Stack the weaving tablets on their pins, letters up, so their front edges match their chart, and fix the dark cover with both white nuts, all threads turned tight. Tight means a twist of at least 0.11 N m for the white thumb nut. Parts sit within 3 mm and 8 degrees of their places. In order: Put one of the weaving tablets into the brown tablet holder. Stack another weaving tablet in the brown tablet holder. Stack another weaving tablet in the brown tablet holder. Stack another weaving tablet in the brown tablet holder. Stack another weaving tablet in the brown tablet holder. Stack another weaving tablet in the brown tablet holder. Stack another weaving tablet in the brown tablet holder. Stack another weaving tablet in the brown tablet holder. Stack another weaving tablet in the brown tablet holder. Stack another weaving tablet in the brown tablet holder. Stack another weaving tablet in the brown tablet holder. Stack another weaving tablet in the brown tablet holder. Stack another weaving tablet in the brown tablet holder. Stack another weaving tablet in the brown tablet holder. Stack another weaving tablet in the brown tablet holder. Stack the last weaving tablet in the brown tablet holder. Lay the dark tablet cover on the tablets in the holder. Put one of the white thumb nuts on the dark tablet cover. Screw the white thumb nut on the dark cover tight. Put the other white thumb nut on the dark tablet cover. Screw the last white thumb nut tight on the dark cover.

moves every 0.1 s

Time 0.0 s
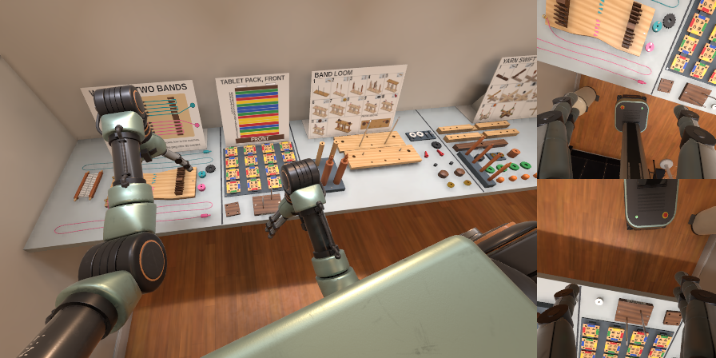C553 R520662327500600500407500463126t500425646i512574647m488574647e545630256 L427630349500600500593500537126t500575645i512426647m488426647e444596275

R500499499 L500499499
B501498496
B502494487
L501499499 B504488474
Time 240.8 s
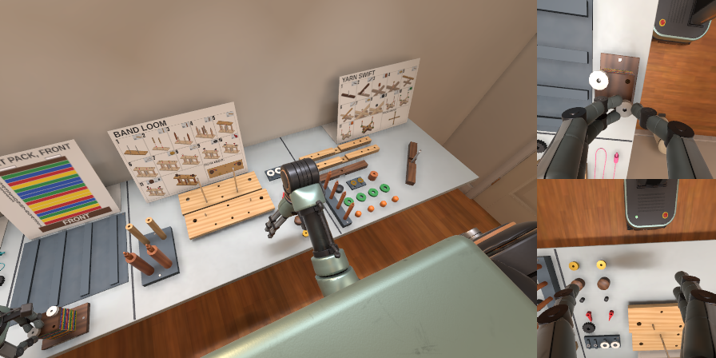C553 R520662328500600500407500463126t500425646i512574647m488574647e545630257 L356671259500600499533499405012t500515645i512487646m488485646e386599187

L500498500500560500500
L500498500500559500500t500478489
L500498500500559500500
L500498501500560500500
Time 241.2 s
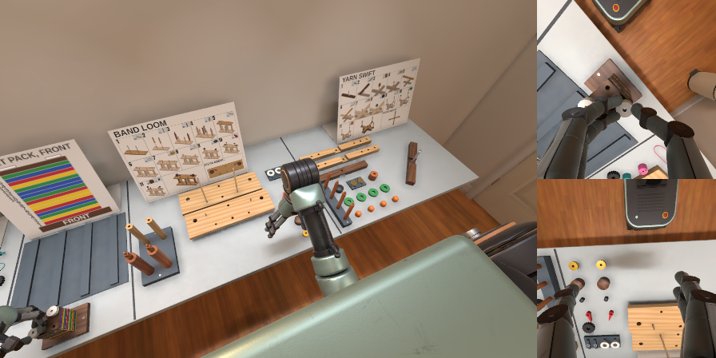C553 R520662328500600500407500463126t500425646i512574647m488574647e545630257 L356671259500600499452499412012t500514645i512487646m488485646e386599186

L500498501500559500500t500480490i500514494m500515494
L501498501501559500500t500484492i500511495m500512495
L501498501501557500500t500481491i500513495m500514494
L502498501500551500500t500479489i500515493m500516493
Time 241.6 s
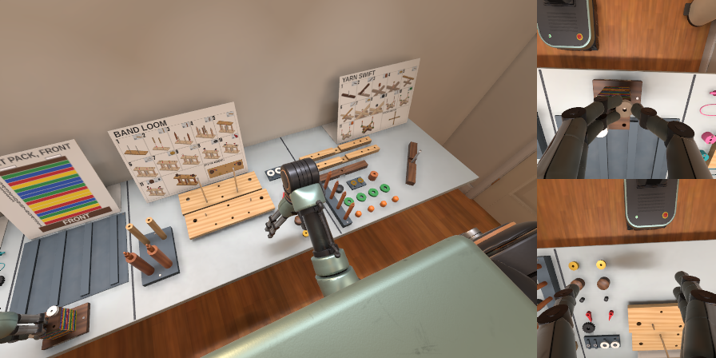C553 R520662328500600500407500463126t500425646i512574647m488574647e546630258 L355671259500600500404500473012t500515645i512486646m488485646e386599186

L502498501500543500500t500477488i500516493m500517492
L502498501500539500500m500517493
L502498501500538500500
L502498501500537500500i500517493
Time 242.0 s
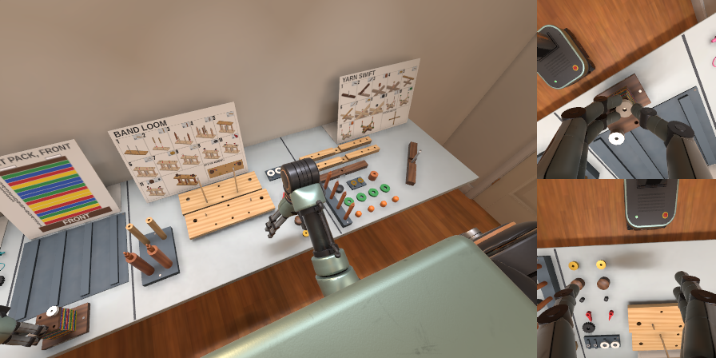C553 R520662328500600500407500463126t500425646i512574647m488574647e546630257 L355671259500600500404500527012t500515645i512486646m488485646e386599187

L503498500500535500500
L503498500500523500500
hold
L501498498500503501500i500521491m500513494
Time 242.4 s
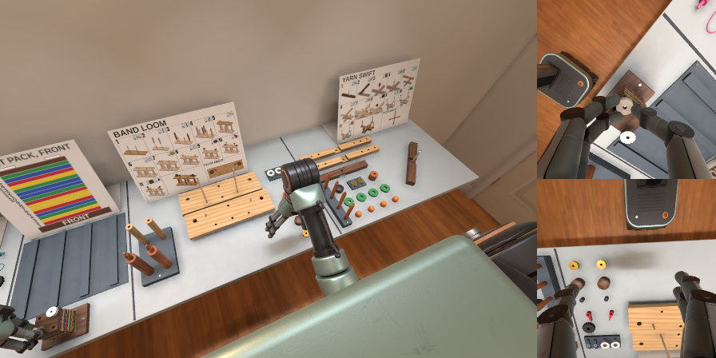C553 R520662327500600500407500463126t500425646i512574647m488574647e546630257 L356671260500600500414500552012t500515645i512484647m488488645e386600187

hold
hold
L501499497500511500500t500478489m500511495
L501499498500520500500
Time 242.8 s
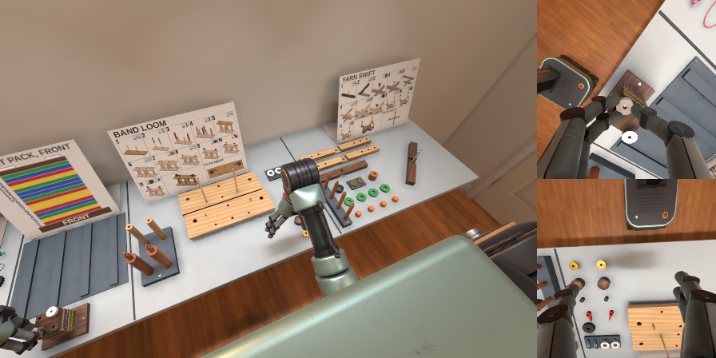C553 R520662327500600500407500463126t500425646i512574647m488574647e545630257 L356671260500600500420500560012t500515645i512483647m488488645e386600187

L501498497500517500500
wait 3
Lt500488495i500512496m500505498
Lt500499500i500501500m500501500
Lt500501500i500499500m500498500
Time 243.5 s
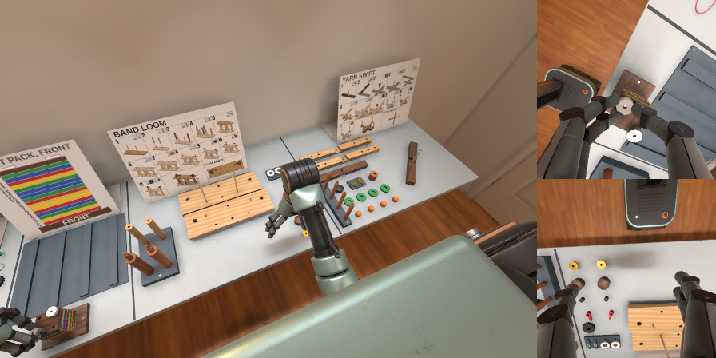C553 R520662327500600500407500463126t500425646i512574647m488574647e545630257 L356671260500600500426500568013t500515645i512482647m488488646e386599186

Lt500502500i500498500m500497500
Lt500503499i500496499m500497499
Li500496500m500497500
Lt500502500i500498500
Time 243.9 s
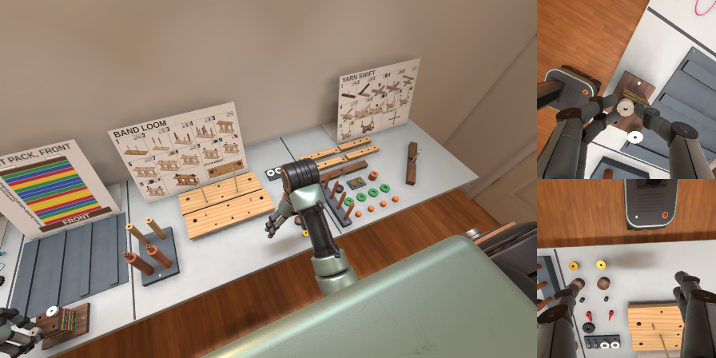C553 R520662328500600500407500463126t500425646i512574647m488574647e545630257 L356671259500600500426500568020t500519645i512479647m488484645e386599187

L501499500t500501500
L502494500500502500500m500498500
L503484501500504500500t500501500m500497500
L505472504500506500500t500502501m500497501
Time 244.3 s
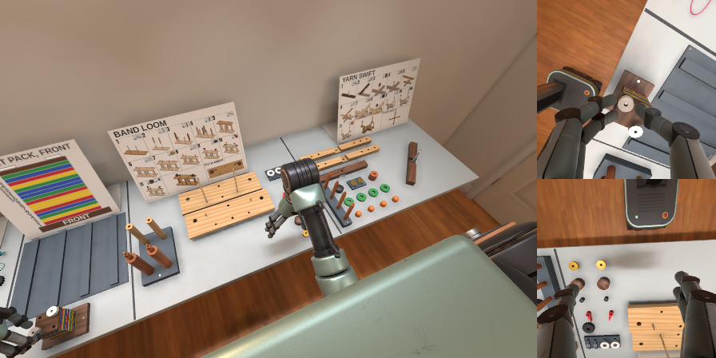C553 R520662328500600500407500463126t500425646i512574647m488574647e546630257 L356667260500600500429500570023t500520645i512479647m488481646e385598186

L510464509500508500500
L515461514500509500500m500498501
L519463518500509500500
L519470518500507500500
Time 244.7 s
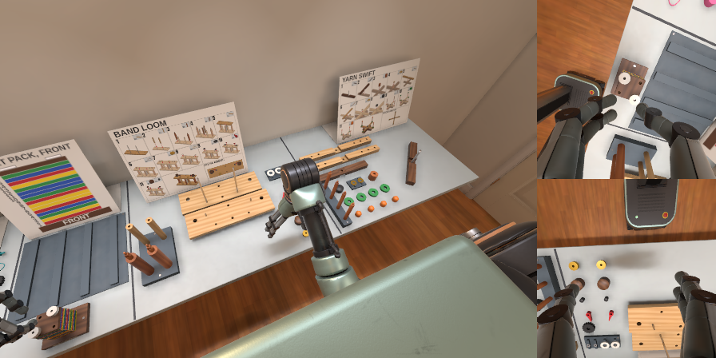C553 R520662328500600500407500463126t500425646i512574647m488574647e546630257 L362652266500600500438500578026t500522646i512479647m488480647e381593188

L516479515500504500500
L511487510500502500500
hold
hold
